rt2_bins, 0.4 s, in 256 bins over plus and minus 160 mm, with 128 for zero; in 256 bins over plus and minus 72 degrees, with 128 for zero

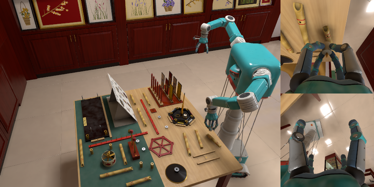R 312 -405 347, 0 0 -100, -81 -58 0, 126, tips 0 -73 123, 72 0 123, 0 72 123, -72 0 123. L 323 388 91, -9 28 -96, -49 -85 -20, 20, tips 0 16 123, 18 0 123, 0 -17 123, -16 0 124. Base. Camera 729 1470 1178, 8 -80 -59, -100 -9 -2

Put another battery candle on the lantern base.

0 128 128 128 128 128 128 0 128 128 128 128 128 128 128 128 128 128 128 128 121 42 131 128 127 114 245 128 128 128 128 128 128 128 128 128 128 128 128 128 128 128
